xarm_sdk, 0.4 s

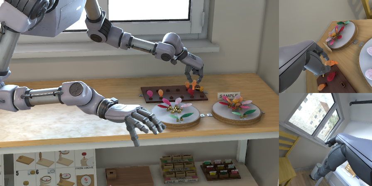R 406 -236 252, 67 -20 -71, 67 -25 70, 96, tips 15 -12 123, 26 105 124, 5 106 125, -16 106 122, -40 102 103. L 442 569 116, 3 24 -97, -98 -18 -8, 8, tips 14 -30 124, 22 -60 126, 5 -44 63, -12 -42 56, -28 -40 52. Base. Camera 668 -1424 930, -22 89 -41, 97 25 2
right.set_servo_cartesian([405.9, -235.5, 252.0, 135.5, -1.7, 71.5])
right.set_gripper_position(850)
right.move_thumb(15.0, -12.0, 123.1)
right.move_index(25.9, 105.4, 124.4)
right.move_middle(5.0, 106.3, 125.3)
right.move_ring(-16.1, 106.2, 121.7)
right.move_little(-39.7, 102.0, 103.2)
left.set_servo_cartesian([442.0, 569.5, 116.0, -175.6, 13.0, -78.9])
left.set_gripper_position(67)
left.move_thumb(13.5, -29.8, 124.0)
left.move_index(21.6, -60.1, 125.7)
left.move_middle(5.0, -44.5, 63.2)
left.move_ring(-11.7, -42.4, 55.9)
left.move_little(-27.6, -39.5, 51.6)
base.move(0.0, 0.0, 0.0)

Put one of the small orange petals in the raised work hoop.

right.set_servo_cartesian([405.8, -235.6, 252.3, 135.5, -1.7, 71.5])
left.set_servo_cartesian([410.4, 476.3, 114.6, -175.2, 15.5, -106.7])
left.set_gripper_position(0)
left.move_thumb(15.8, -42.2, 120.4)
left.move_index(20.7, -47.7, 121.4)
left.move_middle(5.0, -44.6, 63.1)
left.move_ring(-11.6, -42.5, 55.8)
left.move_little(-27.4, -39.6, 51.5)
base.move(0.0, -0.1, 0.0)
